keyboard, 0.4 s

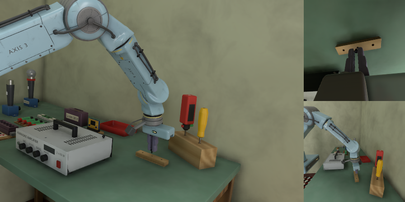R 29 305 810, 7 99 11, 81 0 -58, 8. Base. Camera 352, 2 18 98, 100 -10 0

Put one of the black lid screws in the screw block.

> d2 f4 s3 x2
